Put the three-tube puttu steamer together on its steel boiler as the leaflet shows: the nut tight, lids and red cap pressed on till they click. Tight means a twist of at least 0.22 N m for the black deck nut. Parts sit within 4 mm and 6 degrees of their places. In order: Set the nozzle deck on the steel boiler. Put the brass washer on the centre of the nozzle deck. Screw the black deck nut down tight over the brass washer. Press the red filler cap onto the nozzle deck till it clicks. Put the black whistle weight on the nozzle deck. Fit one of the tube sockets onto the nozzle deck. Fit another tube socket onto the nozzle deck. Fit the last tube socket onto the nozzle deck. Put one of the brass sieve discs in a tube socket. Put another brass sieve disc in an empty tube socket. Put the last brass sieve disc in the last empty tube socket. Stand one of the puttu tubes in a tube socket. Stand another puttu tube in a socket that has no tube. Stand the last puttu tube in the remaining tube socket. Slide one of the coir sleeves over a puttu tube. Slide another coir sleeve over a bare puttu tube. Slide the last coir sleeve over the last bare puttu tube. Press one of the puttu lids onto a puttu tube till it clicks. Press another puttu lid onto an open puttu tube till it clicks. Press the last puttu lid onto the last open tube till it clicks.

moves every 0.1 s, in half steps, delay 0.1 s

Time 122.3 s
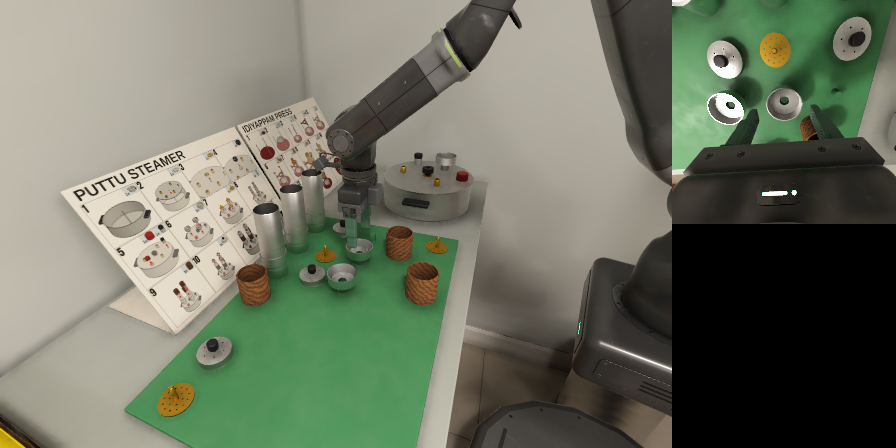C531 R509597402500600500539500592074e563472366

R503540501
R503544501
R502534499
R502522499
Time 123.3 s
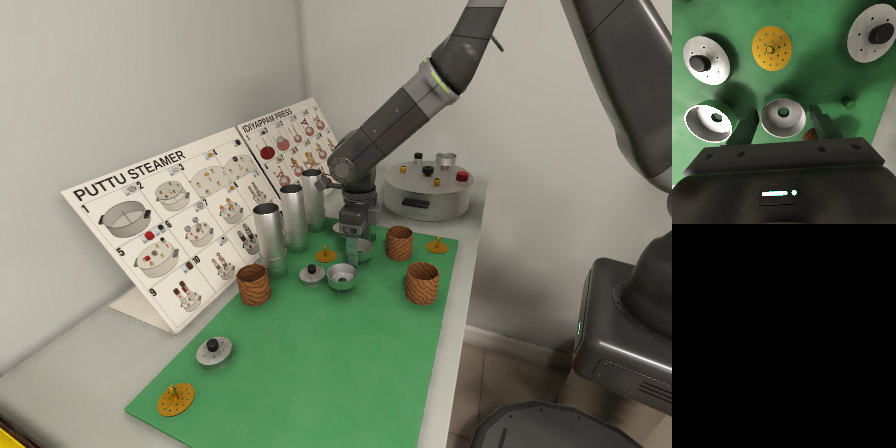C531 R509609402500600500539500592074e557478368

hold
R502498499501500502460
R504498500501500502490
R503498501500500500490
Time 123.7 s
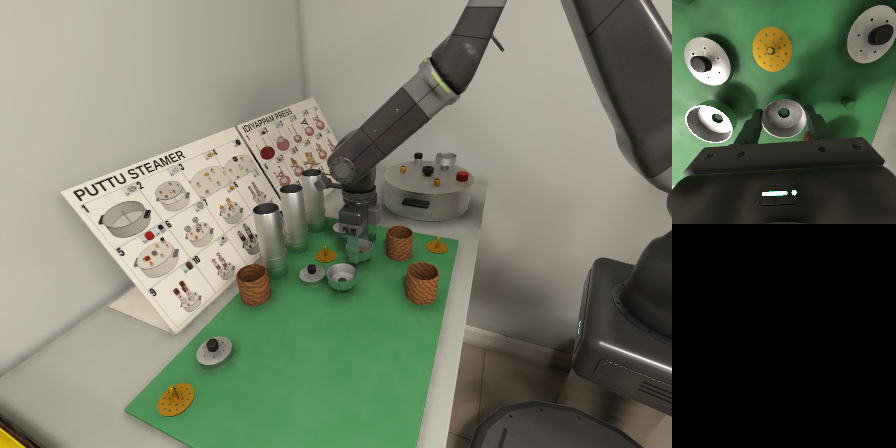C531 R509608402500600500539500592059e557478368

R502498499500500500490
R502498499
hold
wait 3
R503478501
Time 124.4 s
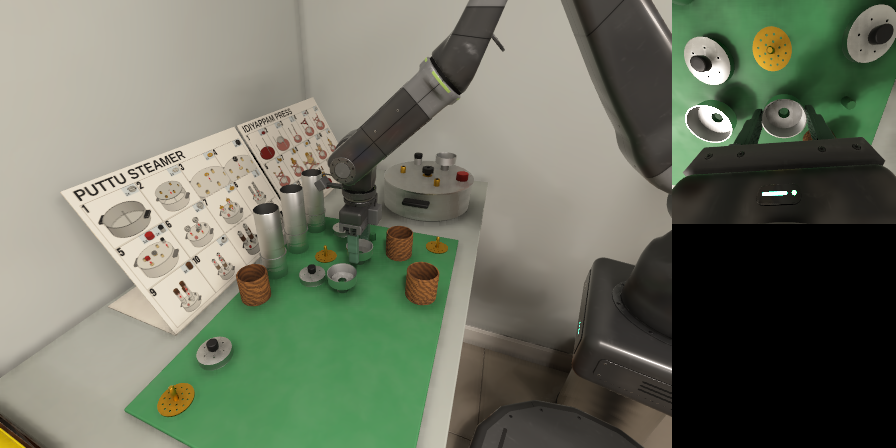C531 R509608402500600500539500592059e557478368

R503454503
R507440512
R515438528
R525450553
